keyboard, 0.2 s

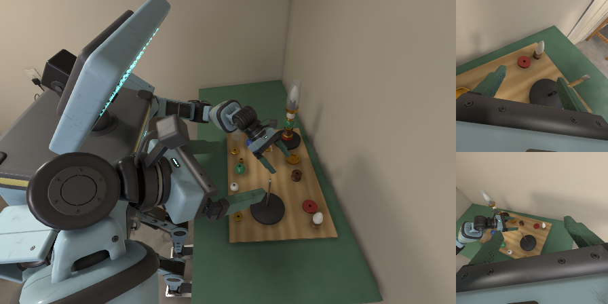R -15 276 214, 72 50 47, 54 0 -84, 110. L 140 631 512, 58 61 -53, -67 -1 -74, 90. Base. Camera 1598, -6 74 67, 100 8 0

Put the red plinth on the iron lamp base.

L> d27 f31 s18 i1 q1 j1 x3
